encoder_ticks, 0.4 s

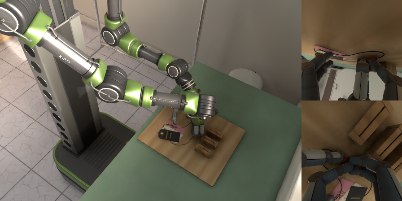R joints -29 36 49 30 -93 72, 571 92 829, 12 -9 -99, 71 -69 15, 0, tips 0 -5 128, 12 4 130, -12 -2 128. L joints -1 -11 102 16 -37 -136, 523 104 852, 34 -67 -66, 85 51 -8, 90, tips 0 54 145, 12 -53 147, -12 -53 147. Torso joints 671. Base. Camera 786 -571 1865, -35 52 -78, 82 58 1
1717,2455,2602,2390,990,2864,0,0,-5,128,12,4,130,-12,-2,128,2039,1919,3212,2234,1631,500,90,0,54,145,12,-53,147,-12,-53,147,671,0,0,2048

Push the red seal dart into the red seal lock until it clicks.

1712,2455,2602,2391,993,2868,0,0,9,117,12,-11,121,-12,-10,122,2041,1924,3202,2242,1618,497,89,0,52,147,12,-53,147,-12,-52,147,671,0,0,2048
